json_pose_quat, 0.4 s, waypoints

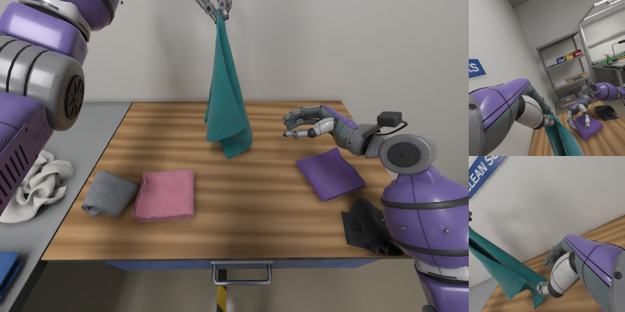R 526 -134 956, 18 91 -38, 98 -19 0, 34, tips 15 22 125, 21 71 126, 4 72 125, -12 72 122. L 595 26 1163, -20 -45 -87, -14 89 -42, 0, tips 15 -40 125, 21 -53 126, 5 -50 125, -13 -47 121. Base. Head 0 50. Camera 179 0 1255, 64 0 -77, 0 -100 0
{"right": {"position": [0.526, -0.134, 0.956], "rotation": [0.355, -0.639, -0.529, -0.432], "gripper": 0.034, "thumb": [0.015, 0.022, 0.125], "index": [0.021, 0.071, 0.126], "middle": [0.004, 0.072, 0.125], "ring": [-0.012, 0.072, 0.122]}, "left": {"position": [0.595, 0.026, 1.163], "rotation": [0.112, 0.047, -0.967, 0.225], "gripper": 0.000, "thumb": [0.015, -0.040, 0.125], "index": [0.021, -0.053, 0.126], "middle": [0.005, -0.050, 0.125], "ring": [-0.013, -0.047, 0.121]}, "base": [0.000, 0.000, 0.000], "head": [-0.001, 0.871]}

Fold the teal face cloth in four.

{"right": {"rotation": [0.354, -0.639, -0.529, -0.432], "thumb": [0.015, 0.022, 0.124]}, "left": {"rotation": [0.112, 0.048, -0.967, 0.225], "thumb": [0.018, -0.070, 0.112], "index": [0.019, -0.032, 0.117], "middle": [0.005, -0.043, 0.121], "ring": [-0.013, -0.048, 0.121]}, "head": [-0.002, 0.868]}
